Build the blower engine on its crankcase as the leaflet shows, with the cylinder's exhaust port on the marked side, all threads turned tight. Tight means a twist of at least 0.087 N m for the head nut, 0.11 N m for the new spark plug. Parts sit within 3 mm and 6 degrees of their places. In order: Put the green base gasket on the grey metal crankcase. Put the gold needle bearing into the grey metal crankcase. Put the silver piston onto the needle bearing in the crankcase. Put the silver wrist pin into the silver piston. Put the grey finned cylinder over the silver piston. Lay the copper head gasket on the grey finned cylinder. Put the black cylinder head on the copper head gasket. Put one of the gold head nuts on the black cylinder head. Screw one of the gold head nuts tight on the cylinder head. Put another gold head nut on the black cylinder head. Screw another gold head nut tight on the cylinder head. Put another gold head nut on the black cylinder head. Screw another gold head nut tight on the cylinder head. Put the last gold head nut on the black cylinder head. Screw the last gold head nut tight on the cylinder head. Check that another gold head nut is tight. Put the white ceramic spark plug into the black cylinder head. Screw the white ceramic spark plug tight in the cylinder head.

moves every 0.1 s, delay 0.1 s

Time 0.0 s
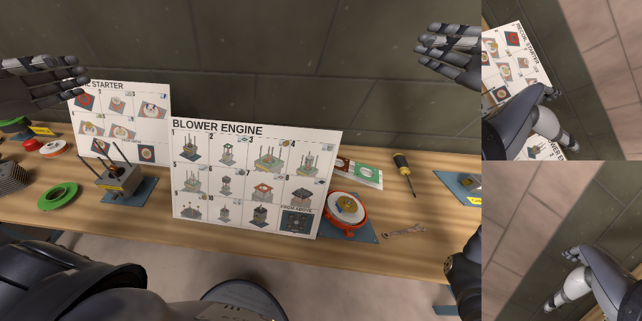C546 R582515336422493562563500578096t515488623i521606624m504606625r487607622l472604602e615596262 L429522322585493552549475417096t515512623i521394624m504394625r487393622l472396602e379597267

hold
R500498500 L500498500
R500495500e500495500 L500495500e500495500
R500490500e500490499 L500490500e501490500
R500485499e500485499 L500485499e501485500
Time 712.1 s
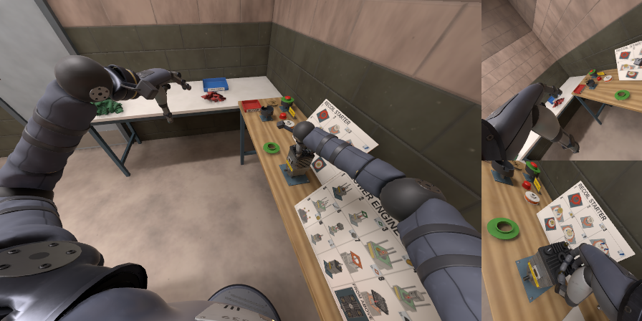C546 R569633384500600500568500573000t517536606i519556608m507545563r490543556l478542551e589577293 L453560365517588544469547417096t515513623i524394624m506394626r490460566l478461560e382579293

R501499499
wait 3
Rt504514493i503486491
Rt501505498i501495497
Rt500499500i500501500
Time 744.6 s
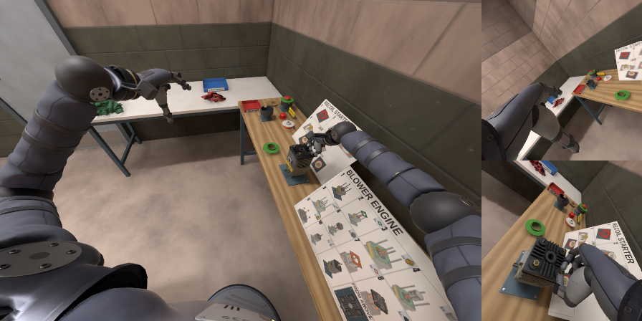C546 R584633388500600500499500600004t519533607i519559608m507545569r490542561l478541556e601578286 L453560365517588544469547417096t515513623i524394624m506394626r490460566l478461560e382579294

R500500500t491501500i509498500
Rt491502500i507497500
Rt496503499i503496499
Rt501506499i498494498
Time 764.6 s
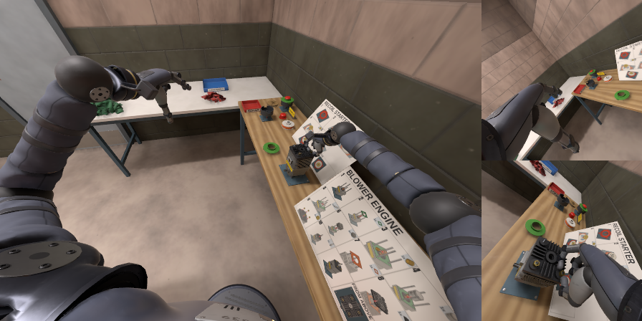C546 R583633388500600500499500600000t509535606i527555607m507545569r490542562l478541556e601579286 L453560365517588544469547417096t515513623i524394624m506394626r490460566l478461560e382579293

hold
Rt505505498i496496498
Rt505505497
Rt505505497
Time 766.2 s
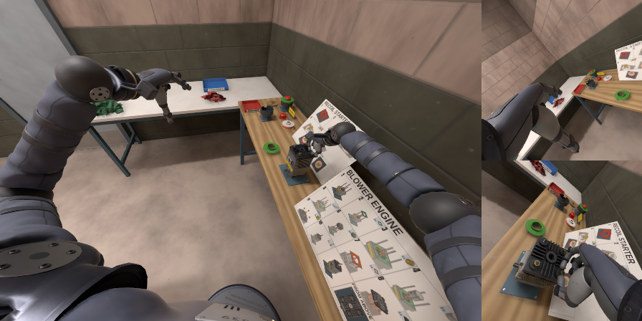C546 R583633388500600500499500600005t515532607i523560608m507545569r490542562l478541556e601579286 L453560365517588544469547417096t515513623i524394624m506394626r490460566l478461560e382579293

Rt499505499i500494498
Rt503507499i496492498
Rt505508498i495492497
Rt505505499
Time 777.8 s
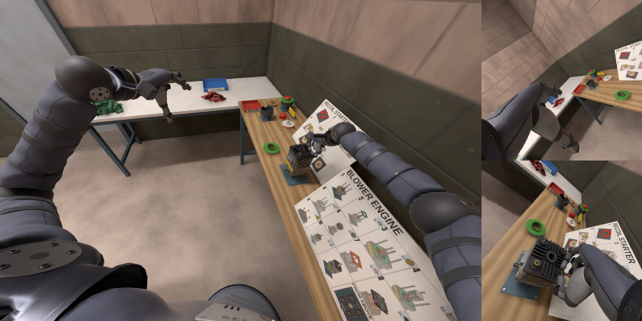C546 R583633388500600500499500600005t516533606i522560608m507545569r490542562l478541556e601579286 L453560365517588544469547417096t515513623i524394624m506394626r490460566l478461560e382579293

Rt497504500i502495500
Rt502506499i498493498
Rt505508499i496492498
Rt506505499i496494498
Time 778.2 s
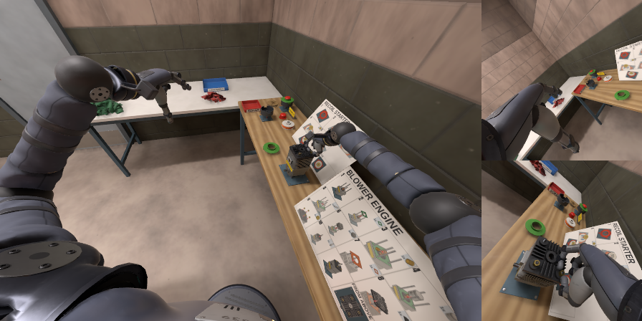C546 R583633388500600500499500600000t510536606i527554607m507545569r490542562l478541556e601579286 L453560365517588544469547417096t515513623i524394624m506394626r490460566l478461560e382579293

hold
Ri496496497
Rt505505497
Rt506505497i496496497
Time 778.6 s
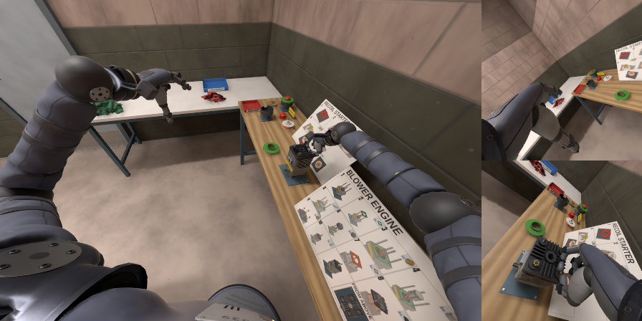C546 R584633388500600500499500600000t512536607i525554608m507545569r490542562l478541556e601579286 L453560365517588544469547417096t515513623i524394624m506394626r490460566l478461560e382579294

Rt506505497
Rt506506497i497495497
hold
Rt504506497
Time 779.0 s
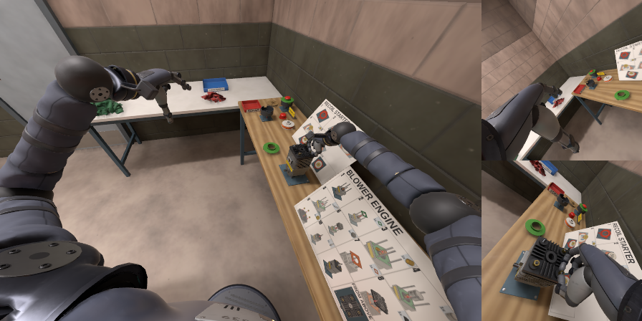C546 R583633388500600500499500600000t516535607i521555608m507545569r490542562l478541556e601579286 L453560365517588544469547417096t515513623i524394624m506394626r490460566l478461560e382579294

Rt502500499i499501499
Rt502498499i499504499
Rt501497499i499505500
Rt498498499i501504500
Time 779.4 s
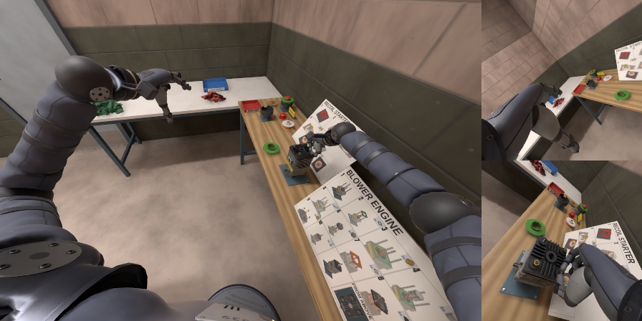C546 R583633388500600500499500600002t519534607i519557608m507545569r490542562l478541556e601579286 L453560365517588544469547417096t515513623i524394624m506394626r490460566l478461560e382579293

Rt494500500i505501500
Rt491501500i508498500
Rt491502500i508496500
Rt495503500i504496500
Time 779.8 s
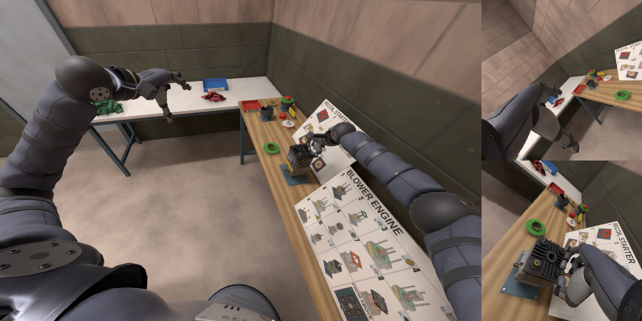C546 R583633388500600500499500600005t514533606i523560608m507545569r490542562l478541556e601579286 L453560365517588544469547417096t515513623i524394624m506394626r490460566l478461560e382579293

Rt500505500i499494499
Rt504507499i496492498
Rt505508498i496492497
Rt505505499i497495498
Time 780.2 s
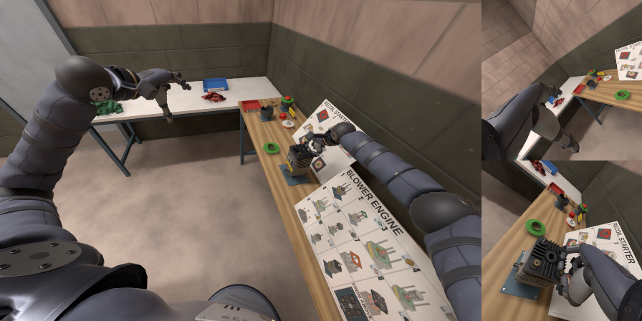C546 R583633388500600500499500600000t510537606i526553607m507545569r490542562l478541556e601579286 L453560365517588544469547417096t515513623i524394624m506394626r490460566l478461560e382579293

Rt506505498
Ri496496497
Rt506504497i496496497
Rt506505497i496496497
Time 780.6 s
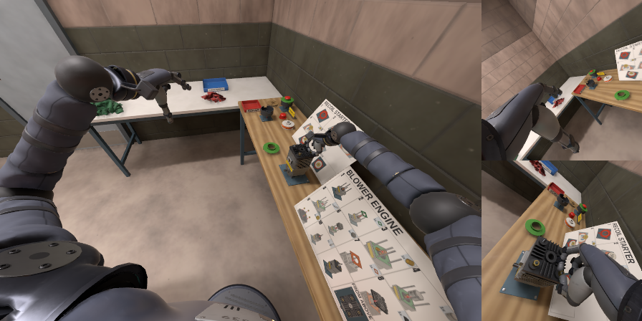C546 R584633388500600500499500600000t512536607i525554608m507545569r490542562l478541556e601579286 L453560365517588544469547417096t515513623i524394624m506394626r490460566l478461560e382579293

Rt506505497
Ri497495497
Rt504506497
hold
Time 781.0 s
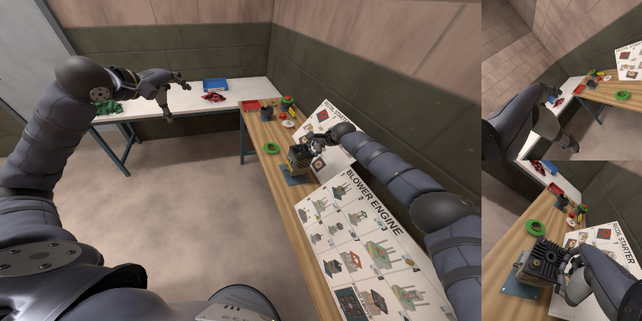C546 R584633388500600500499500600000t517535607i521555609m507545569r490542562l478541556e601579286 L453560365517588544469547417096t515513623i524394624m506394626r490460566l478461560e382579293

Rt502499499i500502499
Rt501497499i499505499
Rt500497499i500505499
Rt496499500i503503500
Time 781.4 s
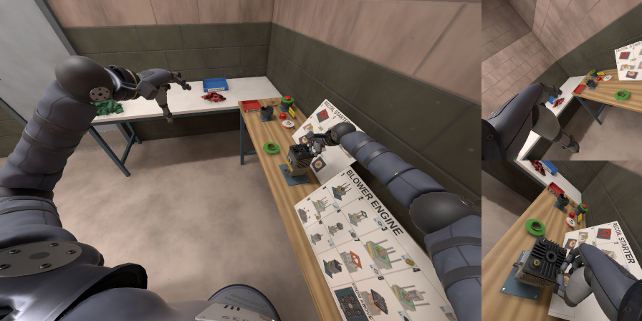C546 R583633388500600500499500600003t519534607i518557608m507545569r490542562l478541556e601579286 L453560365517588544469547417096t515513623i524394624m506394626r490460566l478461560e382579293

R500500500t492501500i507499500
Rt490502500i509497500
Rt493502500i506496500
Rt498504500i501495500
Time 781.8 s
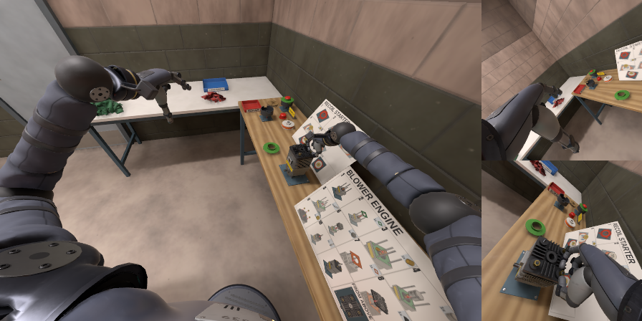C546 R583633388500600500499500600004t512533606i525559607m507545569r490542562l478541556e601579286 L453560365517588544469547417096t515513623i524394624m506394626r490460566l478461560e382579293

Rt503506499i497493498
Rt505508498i495492497
Rt506505499
hold
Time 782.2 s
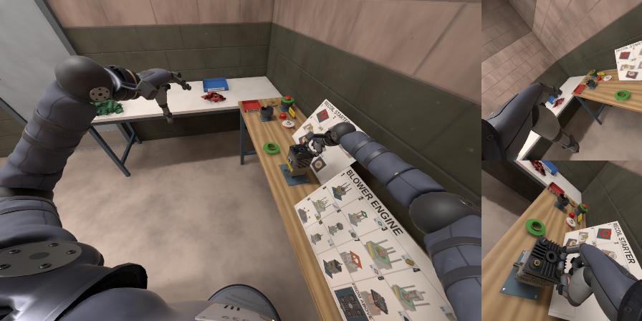C546 R583633388500600500499500600000t510537606i525553607m507545569r490542562l478541556e601579286 L453560365517588544469547417096t515513623i524394624m506394626r490460566l478461560e382579293

Rt505505498i497495498
Rt504504497i497496497
Rt505504497
Rt505504497i497496497
